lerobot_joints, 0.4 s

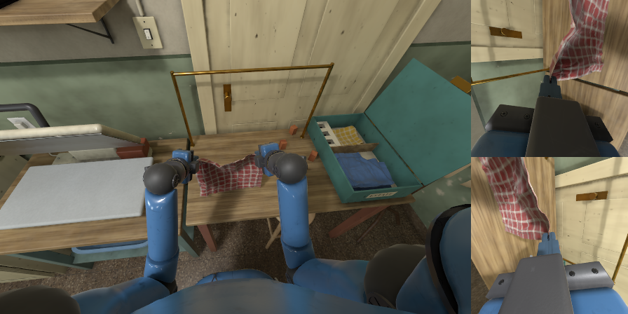R joints -11 3 143 0 -97 -90, 505 -134 308, 74 14 -66, 65 12 75, 2. L joints -15 4 141 0 -96 -90, 505 101 307, 73 -19 -66, -63 17 -75, 2. Torso joints 711. Base. Head -6 53. Camera 104 -7 829, 60 -6 -79, -10 -100 0
{"right_j1.pos": -10.8, "right_j2.pos": 2.9, "right_j3.pos": 142.7, "right_j4.pos": 0.1, "right_j5.pos": -96.9, "right_j6.pos": -90.1, "right_grip.pos": 2, "left_j1.pos": -15.1, "left_j2.pos": 3.6, "left_j3.pos": 141.4, "left_j4.pos": -0.1, "left_j5.pos": -96.1, "left_j6.pos": -89.9, "left_grip.pos": 2, "t1.pos": 711.0, "forward.pos": 0.0, "left.pos": 0.0, "turn_left.pos": 0.0, "pan.pos": -5.7, "tilt.pos": 52.6}

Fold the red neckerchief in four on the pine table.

{"right_j1.pos": -10.8, "right_j2.pos": 3.0, "right_j3.pos": 142.7, "right_j4.pos": 0.1, "right_j5.pos": -97.0, "right_j6.pos": -90.0, "right_grip.pos": 0, "left_j1.pos": -15.1, "left_j2.pos": 3.6, "left_j3.pos": 141.4, "left_j4.pos": -0.1, "left_j5.pos": -96.1, "left_j6.pos": -89.9, "left_grip.pos": 0, "t1.pos": 711.0, "forward.pos": 0.1, "left.pos": 0.0, "turn_left.pos": 0.0, "pan.pos": -5.6, "tilt.pos": 52.6}
